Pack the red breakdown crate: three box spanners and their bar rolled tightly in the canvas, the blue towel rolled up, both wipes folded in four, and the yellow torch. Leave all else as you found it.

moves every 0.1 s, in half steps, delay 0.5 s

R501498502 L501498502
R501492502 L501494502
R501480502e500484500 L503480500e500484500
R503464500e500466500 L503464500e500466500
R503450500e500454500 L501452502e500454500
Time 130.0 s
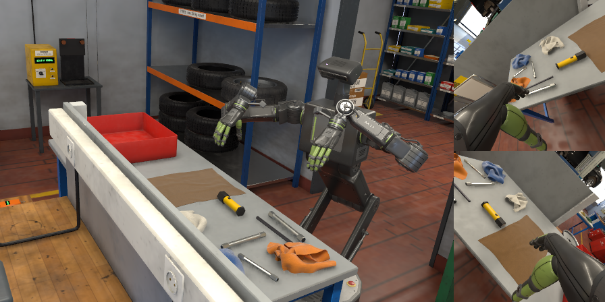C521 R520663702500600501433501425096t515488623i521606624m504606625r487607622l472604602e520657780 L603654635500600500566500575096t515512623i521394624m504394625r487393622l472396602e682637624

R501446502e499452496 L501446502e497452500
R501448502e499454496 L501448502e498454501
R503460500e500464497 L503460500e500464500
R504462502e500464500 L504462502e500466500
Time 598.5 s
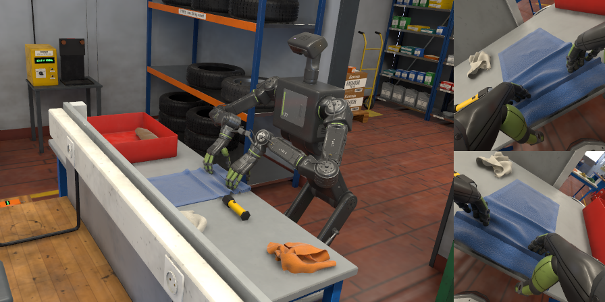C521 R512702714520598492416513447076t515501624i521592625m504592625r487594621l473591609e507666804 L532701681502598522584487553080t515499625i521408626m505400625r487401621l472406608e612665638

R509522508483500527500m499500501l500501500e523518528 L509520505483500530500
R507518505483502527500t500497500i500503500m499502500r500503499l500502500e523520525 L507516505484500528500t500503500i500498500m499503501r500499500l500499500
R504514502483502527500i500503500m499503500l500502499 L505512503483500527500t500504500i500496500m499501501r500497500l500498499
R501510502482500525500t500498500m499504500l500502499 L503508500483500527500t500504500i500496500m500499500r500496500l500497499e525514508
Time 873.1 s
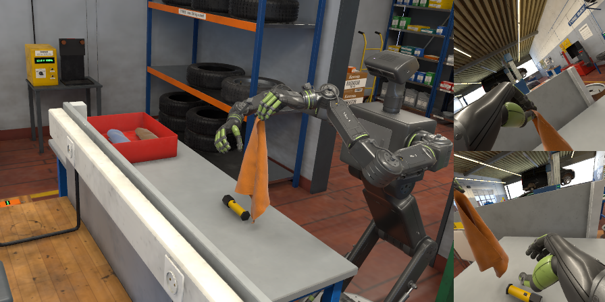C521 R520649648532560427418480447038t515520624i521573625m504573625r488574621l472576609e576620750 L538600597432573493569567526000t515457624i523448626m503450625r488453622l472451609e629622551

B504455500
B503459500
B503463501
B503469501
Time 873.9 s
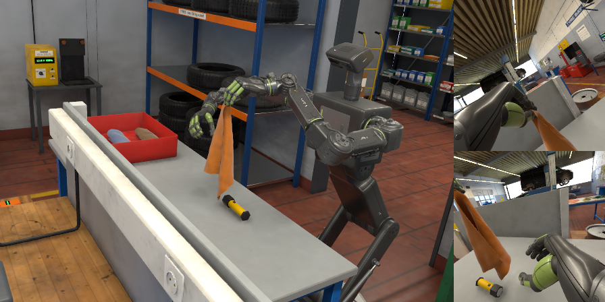C521 R493649683533560427418480447038t515520624i521573625m504573625r488574621l472576609e547620786 L512601632432573493569567527000t515457624i523448626m503450625r488453622l472451609e602622587

R504496499
hold
hold
hold
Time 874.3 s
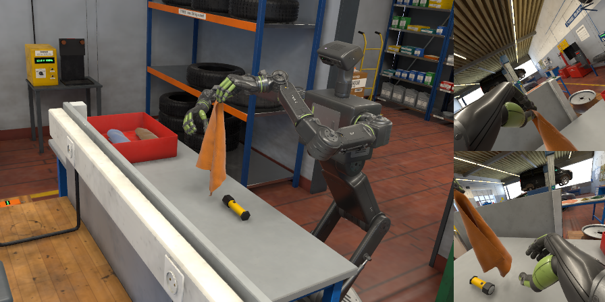C521 R487649690533560427418479447038t515520624i521573625m504573625r488574621l472576609e540620795 L505601640432573492569567527000t515457624i523448626m503450625r488453622l472451609e596622596

hold
hold
hold
hold
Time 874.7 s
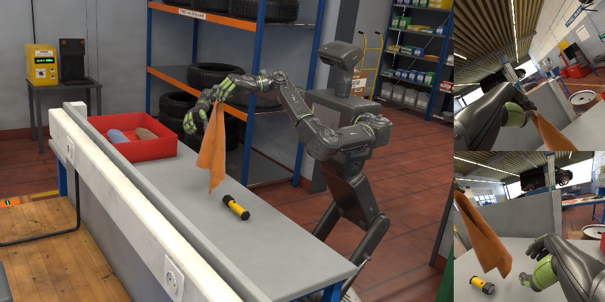C521 R487649690532560427418479447038t515520624i521573625m504573625r488574621l472576609e540620796 L506600639432573493569567527000t515457624i523448626m503450625r488453622l472451609e595622597

L504498499
hold
hold
hold
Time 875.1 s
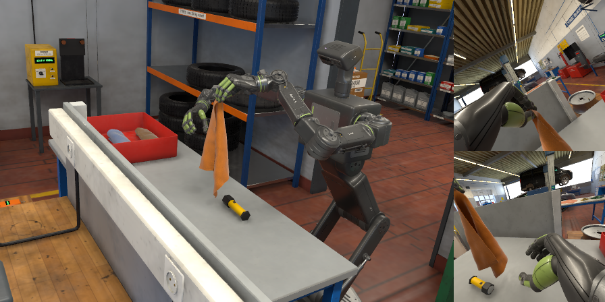C521 R486649691533560427418480447038t515520624i521573625m504573625r488574621l472576609e540620796 L505600640432573492569567527000t515457624i523448626m503450625r488453622l472451609e595622598

hold
hold
hold
hold
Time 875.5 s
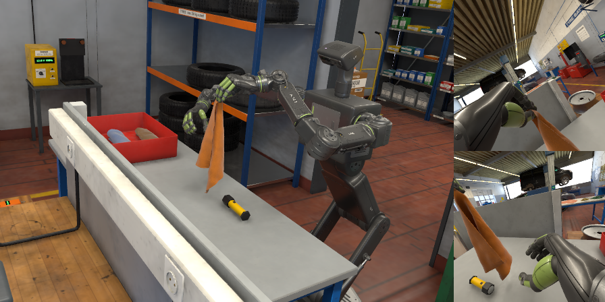C521 R487649691532560427418479447038t515520624i521573625m504573625r488574621l472576609e540620796 L505600640432573492569567527000t515457624i523448626m503450625r488453622l472451609e595622598

hold
hold
hold
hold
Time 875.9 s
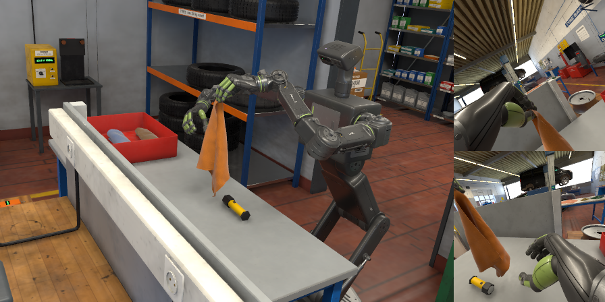C521 R487649691533560427418480447038t515520624i521573625m504573625r488574621l472576609e540620796 L505601640432573492569567527000t515457624i523448626m503450625r488453622l472451609e595622598

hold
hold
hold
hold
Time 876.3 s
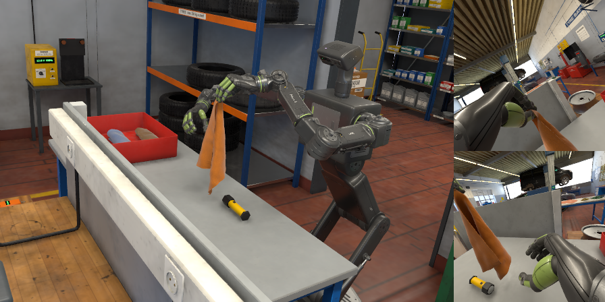C521 R487649691533560427418480447038t515520624i521573625m504573625r488574621l472576609e540620796 L505601640432573492569567527000t515457624i523448626m503450625r488453622l472451609e595622598

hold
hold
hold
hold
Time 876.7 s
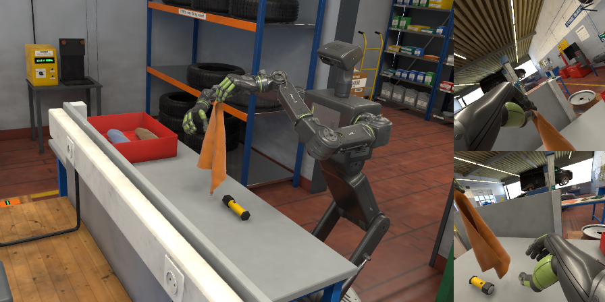C521 R487649691533560427418480447038t515520624i521573625m504573625r488574621l472576609e540620796 L505601640432573492569567527000t515457624i523448626m503450625r488453622l472451609e595622598

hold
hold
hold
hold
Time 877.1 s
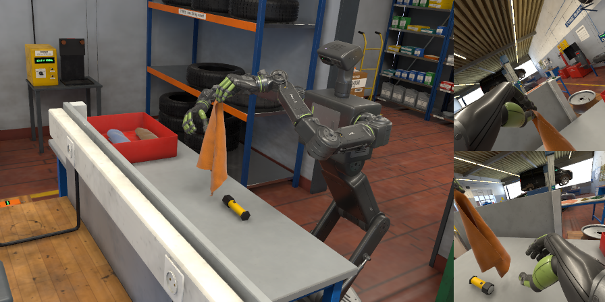C521 R487649691533560427418480447038t515520624i521573625m504573625r488574621l472576609e540620796 L505601640432573492569567527000t515457624i523448626m503450625r488453622l472451609e595622598

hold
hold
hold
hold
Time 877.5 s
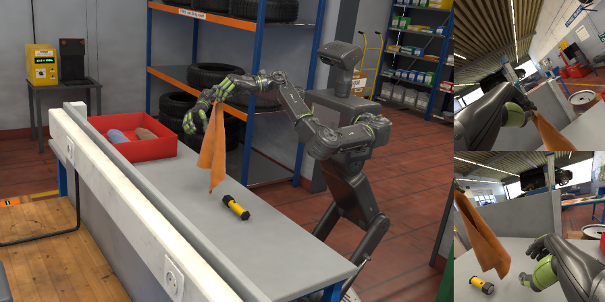C521 R487649691533560427418480447038t515520624i521573625m504573625r488574621l472576609e540620796 L505601640432573492569567527000t515457624i523448626m503450625r488453622l472451609e595622598

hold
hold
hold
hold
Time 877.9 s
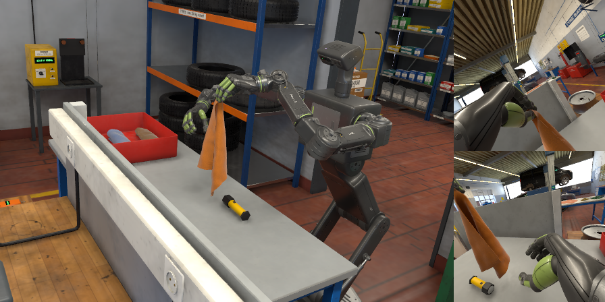C521 R487649691533560427418480447038t515520624i521573625m504573625r488574621l472576609e540620796 L505601640432573492569567527000t515457624i523448626m503450625r488453622l472451609e595622598

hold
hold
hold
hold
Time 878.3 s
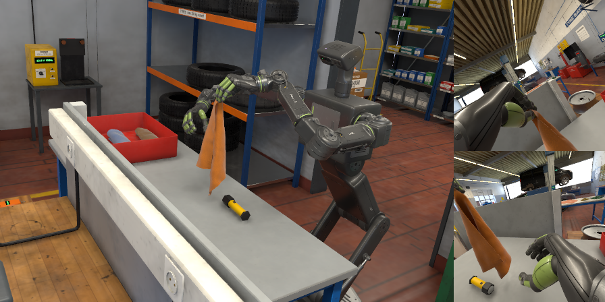C521 R487649691533560427418480447038t515520624i521573625m504573625r488574621l472576609e540620796 L505601640432573492569567527000t515457624i523448626m503450625r488453622l472451609e595622598

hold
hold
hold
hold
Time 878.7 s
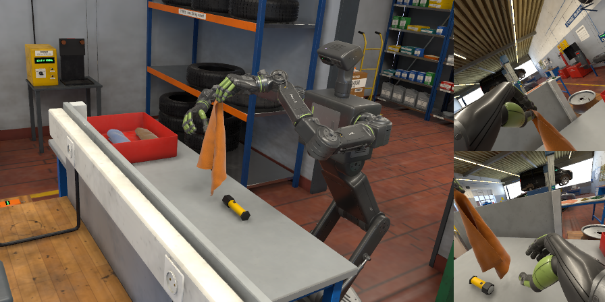C521 R487649691533560427418480447038t515520624i521573625m504573625r488574621l472576609e540620796 L505601640432573492569567527000t515457624i523448626m503450625r488453622l472451609e595622598

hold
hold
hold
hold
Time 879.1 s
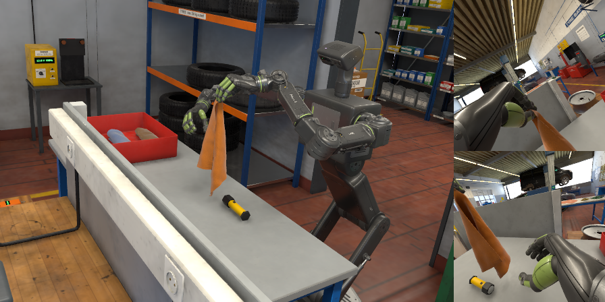C521 R487649691533560427418480447038t515520624i521573625m504573625r488574621l472576609e540620796 L505601640432573492569567527000t515457624i523448626m503450625r488453622l472451609e595622598

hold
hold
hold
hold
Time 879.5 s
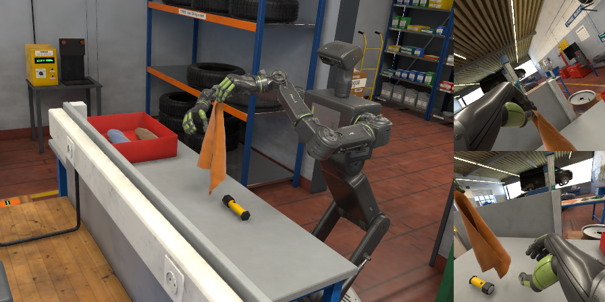C521 R487649691533560427418480447038t515520624i521573625m504573625r488574621l472576609e540620796 L505601640432573492569567527000t515457624i523448626m503450625r488453622l472451609e595622598

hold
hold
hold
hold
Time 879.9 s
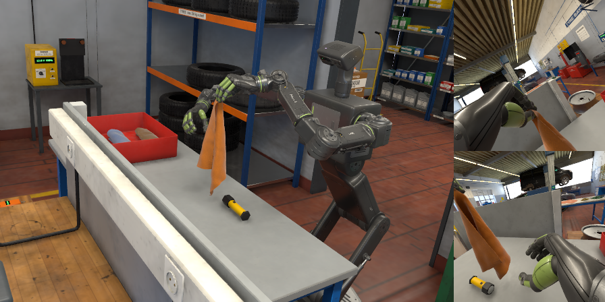C521 R487649691533560427418480447038t515520624i521573625m504573625r488574621l472576609e540620796 L505601640432573492569567527000t515457624i523448626m503450625r488453622l472451609e595622598

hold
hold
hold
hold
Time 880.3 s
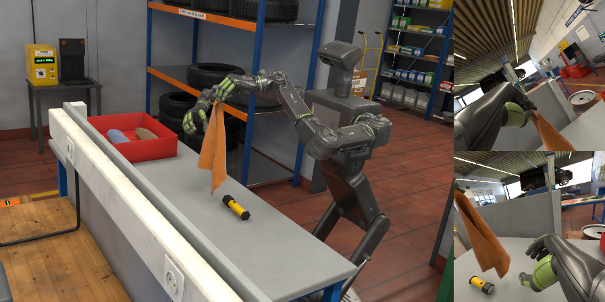C521 R487649691533560427418480447038t515520624i521573625m504573625r488574621l472576609e540620796 L505601640432573492569567527000t515457624i523448626m503450625r488453622l472451609e595622598

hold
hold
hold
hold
R508506478494496489500t500502500r500499500l500498500
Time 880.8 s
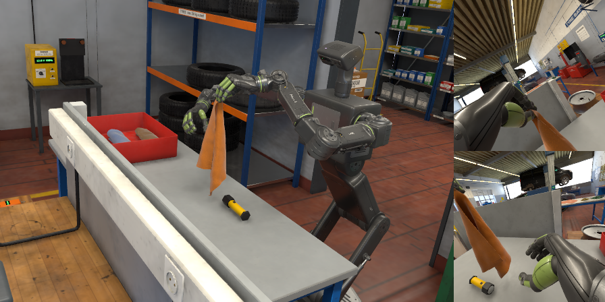C521 R487649691533560427418480447038t515520624i521573625m504573625r488574621l472576609e540620796 L505601640432573492569567527000t515457624i523448626m503450625r488453622l472451609e595622598

R513514456491490479500t501507499i500497500m500499500r500497500l500497500
R515518449490488475500t500504500i500498500
R517516448489488473500t501511498i500494499m500497499r500497500l500498500e467526460 Le497500500
R517516448489488473500t500501500i500499500m500500501e470534457
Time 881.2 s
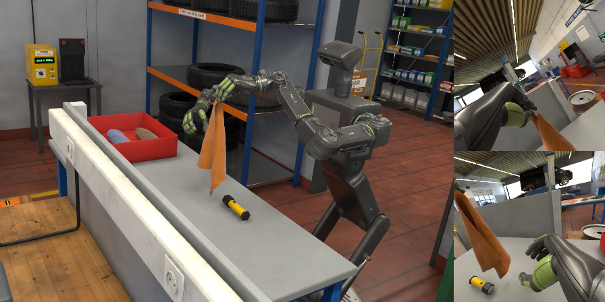C521 R487649691533560427418480447038t515520624i521573625m504573625r488574621l472576609e540620796 L505601640432573492569567527000t515457624i523448626m503450625r488453622l472451609e595622598

R516518451489488473500t500508499i500495499m500498500r500498500l500498500e472538456
R516516451488488476500t499498501i500501501m500501501l500498500e476548455
R516514453490490478500t500507499i500496499m500497499e480550457
R510508471493494485500t500498501i500500501m500499500
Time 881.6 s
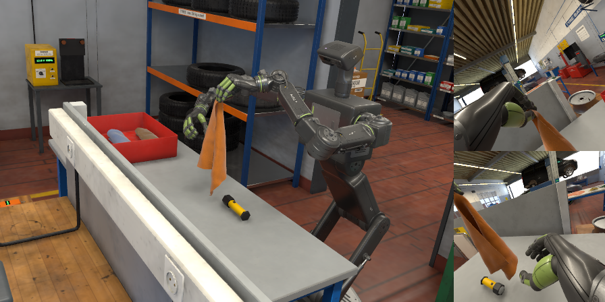C521 R489652684544551426419487443032t516524624i521571625m504572625r488572621l472574609e535622790 L505601640432573492569567527000t515457624i523448626m503450625r488453622l472451609e595622598

R505502491t501506498i500496499m500497499
Rt500494502i500502501m500499501
hold
Rt499493502
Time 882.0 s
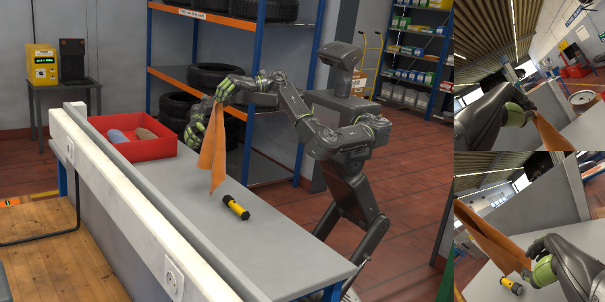C521 R492655672559534427423497436024t515530623i521568625m504571625r488569621l472572609e529630781 L505601640432573492569567527000t515457624i523448626m503450625r488453622l472451609e595622598

hold
R503498497
hold
hold
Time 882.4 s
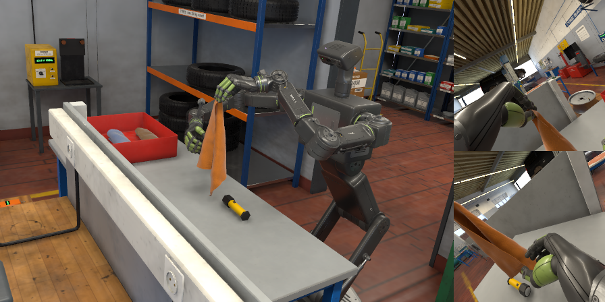C521 R493656669564528428425500434020t516532623i521566625m504569625r488569621l472571609e527634778 L505601640432573492569567527000t515457624i523448626m503450625r488453622l472451609e595622598

R509500492
R514502486
R516504482e497516490
R515504480
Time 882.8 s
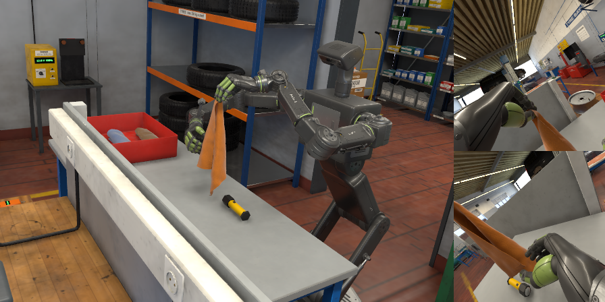C521 R493657669563528428425500434028t515525625i521568626m504569626r488569621l472571609e527634778 L505600640432573492569567527000t515457624i523448626m503450625r488453622l472451609e595622598

R516504482
R516502485
R516504487e499514493
R517502489e501516494
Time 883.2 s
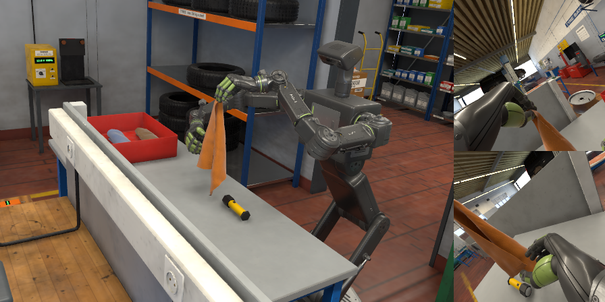C521 R494657667563528428425500434028t515525625i521568626m504569626r488569621l472571609e527634777 L505600640432573492569567527000t515457624i523448626m503450625r488453622l472451609e595622598

R516500492e500510497
R515500493e502510499
R515500496e503512500
R516498497
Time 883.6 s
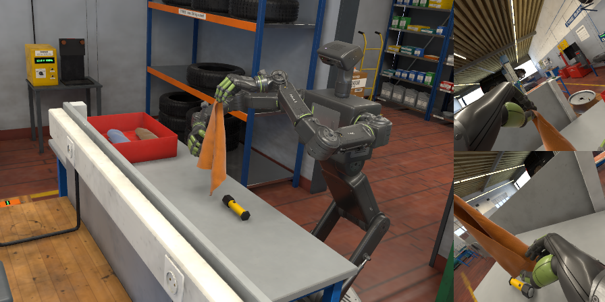C521 R497658663563528428425500434028t515525625i521568626m504569626r488569621l472571609e527636776 L505601640432573492569567527000t515457624i523448626m503450625r488453622l472451609e595622598

R516500497
R515498496
R516500497e503512500
R514500499e504514502
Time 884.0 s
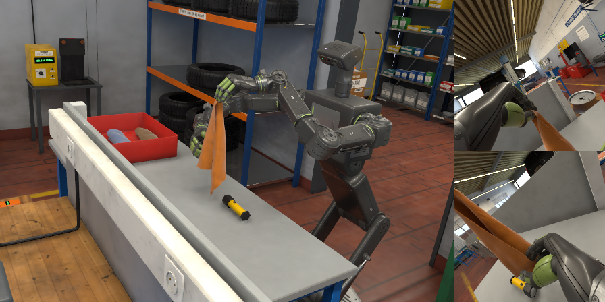C521 R500659662563528428425500434028t515525625i521568626m504569626r488569621l472571609e527639776 L505601640432573492569567527000t515457624i523448626m503450625r488453622l472451609e595622598

R514498499e504510502
R516498497e503508500
R516498497e503508500
R514498499
